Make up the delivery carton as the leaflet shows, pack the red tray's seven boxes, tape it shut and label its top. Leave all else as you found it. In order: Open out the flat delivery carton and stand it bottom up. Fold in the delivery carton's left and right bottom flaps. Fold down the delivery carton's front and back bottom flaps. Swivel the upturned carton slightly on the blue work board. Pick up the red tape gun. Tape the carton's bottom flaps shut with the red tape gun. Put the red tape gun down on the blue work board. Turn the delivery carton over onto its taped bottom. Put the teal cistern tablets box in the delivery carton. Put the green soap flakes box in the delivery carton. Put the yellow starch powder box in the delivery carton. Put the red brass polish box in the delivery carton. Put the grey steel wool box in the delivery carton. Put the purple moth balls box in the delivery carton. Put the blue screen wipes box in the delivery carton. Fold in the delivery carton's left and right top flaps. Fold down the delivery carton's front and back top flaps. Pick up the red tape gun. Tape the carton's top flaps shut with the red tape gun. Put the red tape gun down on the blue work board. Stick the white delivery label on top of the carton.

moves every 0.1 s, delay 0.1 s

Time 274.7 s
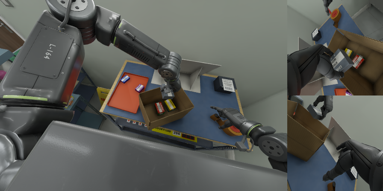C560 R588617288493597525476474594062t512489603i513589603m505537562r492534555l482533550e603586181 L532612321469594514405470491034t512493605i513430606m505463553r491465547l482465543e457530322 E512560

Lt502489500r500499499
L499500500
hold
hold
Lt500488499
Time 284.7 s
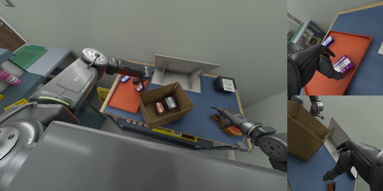C560 R588616288493597525476474594062t512489603i513589603m505537562r492534555l482533550e603585181 L491660365512599490576484437039t512496605i513425605m505463562r492466556l482467550e451569322 E512560

L495518496500497500500i500498500
L497518498t500498500i500504500
L498518499t500497500i500506500
L499517499t500497500i500506500
L499512498t500497500i500506500
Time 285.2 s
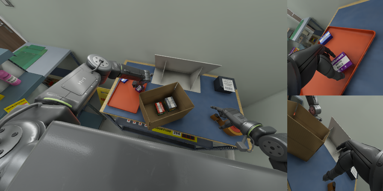C560 R588616288493597525476474594062t512489603i513589603m505537562r492534555l482533550e603585181 L490668365512599490578484439036t513495605i513429605m505463562r492466556l482467550e453575320 E512560

Lt500497500i500506500
Li500505500
Lt500497500i500505500
Lt500499500i500502500
L499498500t500494500i500506500m500500499r500500499l500500499
L499494500t501489500i501510499m500500497r500500497l500500498
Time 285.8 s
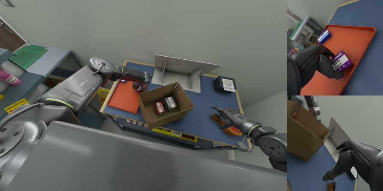C560 R588616288493597525476474594062t512489603i513589603m505537562r492534555l482533550e603585181 L490670365512599490578484439031t512493605i513435605m505463562r492466555l482467550e454576320 E512560

L499485499t501488499i501511498
L500463497500501499500t501487499i502513498m500500497l500500498
L502441495500504499500i501513498m500500497r500500498l500500498
L504427491500508500500r500500498e476445511
L507423485499513500500m500500497r500500498l501499498e483436509
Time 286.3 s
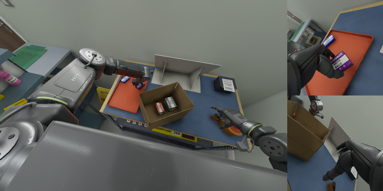C560 R588617288493597525476474594062t512489603i513589603m505537562r492534555l482533550e603585181 L491652363512599490575484435029t513491605i513436605m505463557r492466552l482467546e446564323 E512560

Re501500502 L512426477498519500500e486435504
L516430470497525500500m500500498r500500498l500500498e491437500
L521437462496531500500m500500498r500500498l500500498e495442496
L524446457496535500500e496449493
L528458451496537500500
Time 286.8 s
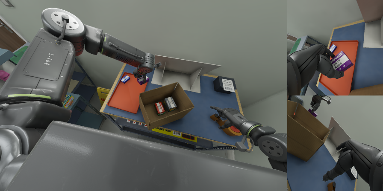C560 R588617288493597525476474594062t512489603i513589603m505537562r492534555l482533550e603585181 L499623350507598483544482412029t513491605i512436605m505463554r492466549l482466544e442537323 E512560

L533468448497538500500t500487499m500499499r500499499l500499499
L539480444498538500500
L543491442498538500500e527491499
L546502440498538500500e535502501
L546509441499537500500r499499499e540511501
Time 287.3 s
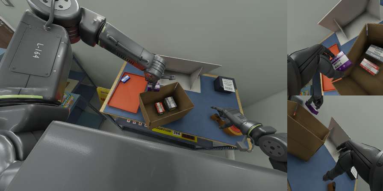C560 R588616288493597525476474594062t512489603i513589603m505537562r492534555l482533550e603585182 L515614329496598480494480402029t512491605i512436605m505462553r492466548l482465543e447530322 E512560

L542511449500537499500
L535508460500538498500
L523500478500538497500e501514503
L511494494501536497500
L503493502501525497500
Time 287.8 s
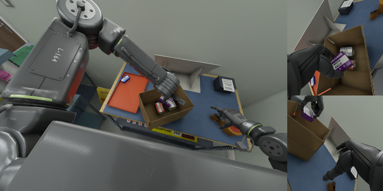C560 R588617288493597525476474594062t512489603i513589603m505537562r492534555l482533550e603586182 L530617312486598486437480424029t512491605i512436605m505462553r491465547l482465543e457535323 E512560

hold
L500499500500504499500
L500499499
hold
hold
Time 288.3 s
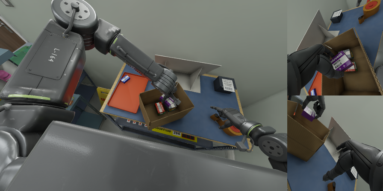C560 R588617288493597525476474594062t512489603i513589603m505537562r492534555l482533550e603585182 L531616313486598488429482432029t512491605i512436605m505462553r491465547l482465543e455535323 E512560

hold
hold
hold
hold
hold
hold
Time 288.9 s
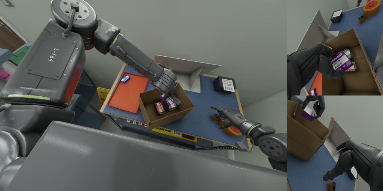C560 R588617288493597525476474594062t512489603i513589603m505537562r492534555l482533550e603585182 L531616313486598488429482432029t512491605i512436605m505462553r491465547l482465543e455535323 E512560

hold
L494512510501511498500
L490526520501521497500
L489546522501522497500
L491560516501516497500e494540504
L495571508
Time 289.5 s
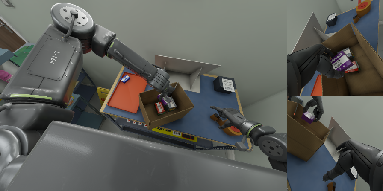C560 R588617288493597525476474594062t512489603i513589603m505537562r492534555l482533550e603586182 L529627319487599492416484448029t512491605i512436605m505462553r491465547l482465543e450544325 E512560

L497573502501504499500
L498561499
L498544498
L498528499
L499517499t500491499i501510498r500499500
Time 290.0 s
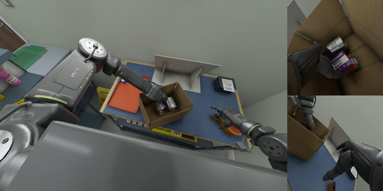C560 R588617288493597525476474594062t512489603i513589603m505537562r492534555l482533550e603585181 L527654321487599493413485453029t512491605i512436605m505462553r491465547l482465543e452564323 E512560

L499508499t500497500i501503500
Lt500501500i500499500r500501500
L499500499500500500500t500501500i500498500r500501500
Lt500502500i500498500
L499499499t500502500i500498500
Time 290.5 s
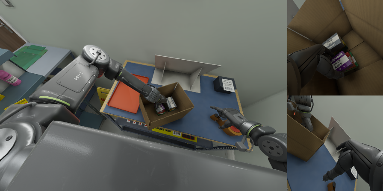C560 R588617288493597525476474594062t512489603i513589603m505537562r492534555l482533550e603586182 L527658320487599493413486453032t512493605i512434605m505462553r491465547l482465543e453566323 E512560

Lt500505500i500494500m500500501r500500501l500501501
Li500492500m500501504
Lt500502500i500494500m500500505r500501505l500501504
Lt500498500m500500505r500501504
Lm500500505l501502503
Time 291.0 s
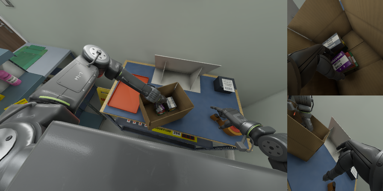C560 R588617288493597525476474594062t512489603i513589603m505537562r492534555l482533550e603586182 L528657320487599493413486453040t512498605i512426606m505463557r491466550l482466545e453566323 E512560

Lm500501504r500500502l501501503
Ll501500503
Lr500500502
Lr500500502l500500501
Ll500500501
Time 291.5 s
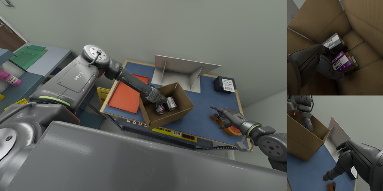C560 R588617288493597525476474594062t512489603i513589603m505537562r492534555l482533550e603586182 L528657320487599493413486453038t512495605i512426606m505464562r492466555l482467550e453566323 E512560

hold
Lr500500501
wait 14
L499487499
L499472499
L499452499
L498437500
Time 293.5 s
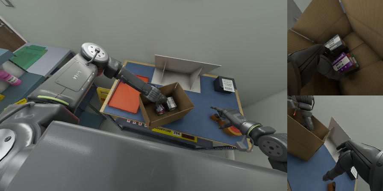C560 R588617288493597525476474594062t512489603i513589603m505537562r492534555l482533550e603586181 L528651320487599493413486453038t512495605i512426606m505464562r492466556l482467550e451560324 E512560

Re501501501 L497428499501499500500e489445503
L494426498502497500500t500502500i500499500e487443499
L488428496504492501500e483448496
L481436496506487501500e482454493
L469460504508479501500
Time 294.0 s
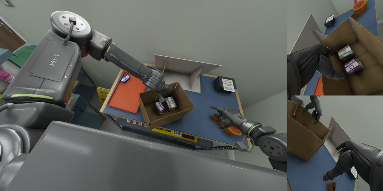C560 R588617288493597525476474594062t512489603i513589603m505537562r492534555l482533550e603585181 L526623320488599496415487449039t512496605i512425606m505464562r492466556l482467550e446541324 E512560

L459485515507471500500
L453504532503466500500
L451512546499465499500
L451515556497465498500e466511494
L452516559496465497500e469510493
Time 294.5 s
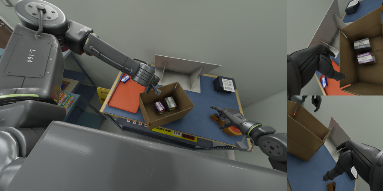C560 R588617288493597525476474594062t512489603i513589603m505537562r492534555l482533550e603585182 L509615330489599497444492418040t512497605i512425606m505464562r492466556l482467550e433537322 E512560

L452517559496465496500e476513494
L453519558497465496500e479516495
L453521557500464495500e486519497
L454524555502463495500e490521498
L456525553504463495500e497521500
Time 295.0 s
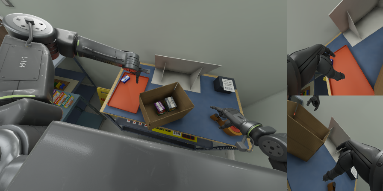C560 R588617288493597525476474594062t512489603i513589603m505537562r492534555l482533550e603585182 L487624358501599488499488401040t512497605i512425606m505464562r492466556l482467550e421545319 E512560

Re500502501 L457526550505463495500e501523501
L459528548507464495500e504525501
L460531546508464495500e510529503
L462540543508465495500e518533504
L464548539508467496500e525539504
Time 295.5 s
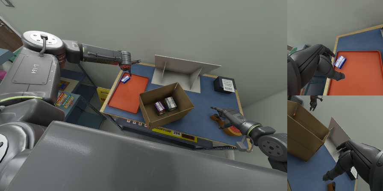C560 R588617288494597525476474594062t512489603i513589603m505537562r492534555l482533550e603586181 L469637380513599500551493415040t512497605i512425606m505464562r492466556l482467550e424556320 E512560

L472558531506474497500e533545502
L480562522505482498500
L489545511503490499500
L494523503
hold
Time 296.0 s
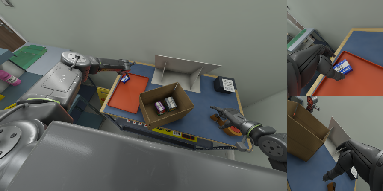C560 R588617288494597525476474594062t512489603i513589603m505537562r492534555l482533550e603586181 L460659391515598511575496434040t512497605i512425606m505464562r492466556l482467550e434572320 E512560

hold
hold
hold
hold
hold
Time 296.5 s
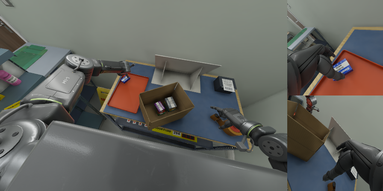C560 R588617288493597525476474594062t512489603i513589603m505537562r492534555l482533550e603586181 L459660392515598512576496435040t512497605i512425606m505464562r492466556l482467550e435573320 E512560

hold
hold
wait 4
L499505500498501497500t500501500i500498500
L498512500496502495500
L498516500495503493500i500499500
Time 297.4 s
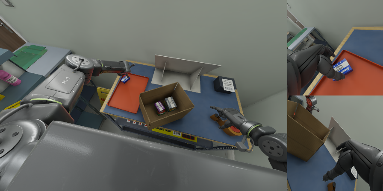C560 R588617288493597525476474594062t512489603i513589603m505537562r492534555l482533550e603586181 L459661392517598510575494434041t512497605i512424606m505464562r492466556l482467550e436574319 E512560

L498516499495503493500
L501510497496502495500
L505505493
L508501491
L508499491
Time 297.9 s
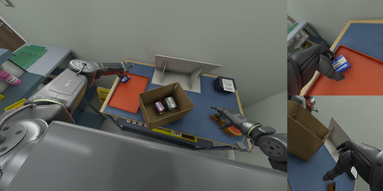C560 R588617288493597525476474594062t512489603i513589603m505537562r492534555l482533550e603586181 L460667390524597504572484433042t512498605i512423606m505464562r492466556l482467550e436578318 E512560

L503495496
L497490502
L495484503
L496481501
L498485499e494488503
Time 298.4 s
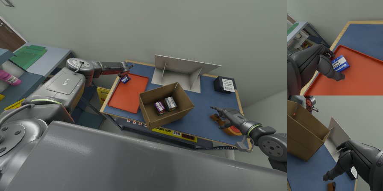C560 R588617288493597525476474594062t512489603i513589603m505537562r492534555l482533550e603586181 L461664390524597504572485433042t512498605i512423606m505464562r492466556l482467550e434576319 E512560

L499491499
hold
hold
hold
hold
hold
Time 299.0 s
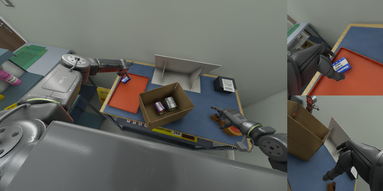C560 R588617288493597525476474594062t512489603i513589603m505537562r492534555l482533550e603586181 L461660390524597504572484433042t512498605i512423606m505464562r492466556l482467550e433572319 E512560

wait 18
L498507501500502500500i500501500
L497515502500504500500t501494500i501506500m500500499r500500499l500500499
L497520502t500499500i500501500m500500501r500500499
L498520500t500494500i500505500m500500499
L499518499t500499500i500502500m500500501r500500501l500500501
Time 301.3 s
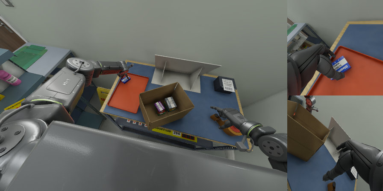C560 R588617288493597525476474594062t512489603i513589603m505537562r492534555l482533550e603586181 L460667391524597502570484430037t512495605i513427606m505464562r492466555l482467550e436577318 E512560

L499517499t500498500i500503500r500500501l500500501
L499511499t500498500i500504500
hold
Lt500498500i500504500
Lt500497500
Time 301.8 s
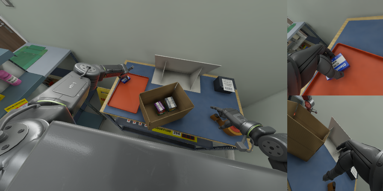C560 R588617288493597525476474594062t512489603i513589603m505537562r492534555l482533550e603586182 L460671392524597503570485430032t512492605i512430606m505464562r492466556l482467550e439581318 E512560

Lt500497500i500504500
L500501498t500496500i500505500
L500496498
L500487497t500500499i500502500
L501464497500502500500t501495499i501505499m500500499r500500499l501500499e476470507
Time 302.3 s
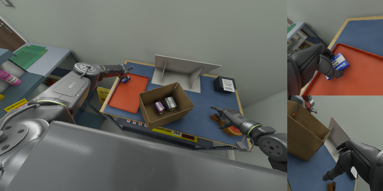C560 R588617288493597525476474594062t512489603i513589603m505537562r492534555l482533550e603586181 L460669391524597503570485430029t512490605i512433606m505464562r492466556l482467550e438580317 E512560

L503443494499504500500t501489499i501509499m500500497r500500497l501500498e466456508
L508431487498508501500t501488499i501511499e464449506
L514430479496513502500t501486498i501513498m500500497l501500498e466452501
L522437469494520503500m500500497r500500498l500500498e472456498
L530446461492526504500r500500498e480461497
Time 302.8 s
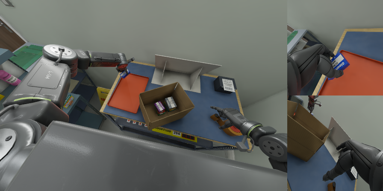C560 R588616288493597525476474594062t512489603i513589603m505537562r492534555l482533550e603586181 L465642385522598496559484421026t513488604i512434605m505463558r492466553l483467548e423559319 E512560

L536457454491531504500m500500497r500500498l500500498
L540466450491534504500
L543472447491536503500m500500497r500500498l500499498
L545474446493536501500e501481500
L546474445494536499500
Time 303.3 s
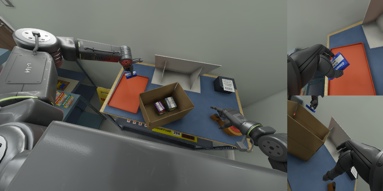C560 R588617288493597525476474594062t512489603i513589603m505537562r492534555l482533550e603586181 L483627363509597477515476404026t513488604i512434605m505463554r492467550l482466545e420548318 E512560

L547474445496536497500m500499499r500499498l500499498
L547474446497536495500
L548474446498536493500e510489503
L548476446498536492500e513489504
L549477447498536491500m500500499r500499499
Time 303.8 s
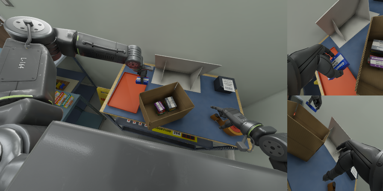C560 R588616288493597525476474594062t512489603i513589603m505537562r492534555l482533550e603586182 L504616340501596471461473412027t513488604i512434605m505463553r492466548l482465543e424542320 E512560

L550480449499536491500
L549487451501535492500
L544506458503532493500
L536522467503527494500e531517508
L522522480502518496500
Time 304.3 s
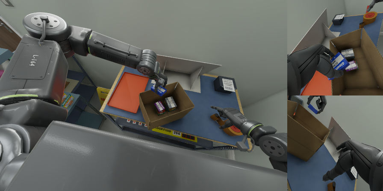C560 R588616288493597525476474594062t512489603i513589603m505537562r492534555l482533550e603586182 L525614321496596474420481442027t513488604i512434605m505463552r492465547l482465543e435545323 E512560

L510513490
hold
hold
L498499499
Lt500488498r499499500
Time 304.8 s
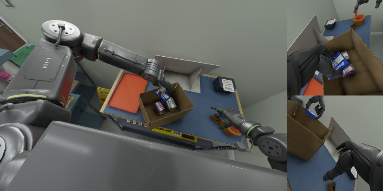C560 R588617288493597525476474594062t512489603i513589603m505537562r492534555l482533550e603586181 L528618318496597475416483449027t513488604i512434605m505463552r492465547l482465543e438548324 E512560

hold
hold
hold
hold
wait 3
L502525497501502499500
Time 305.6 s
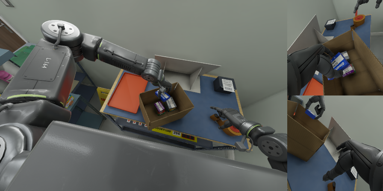C560 R588617288493597525476474594062t512489603i513589603m505537562r492534555l482533550e603586181 L528618318496597474416483448027t512488604i512434605m505463552r491464547l482465543e438547324 E512560

L504551496501504499500
L504569496501504499500e515545499
L502571497e514547496
L500559497e511539495
L498543497e507529495
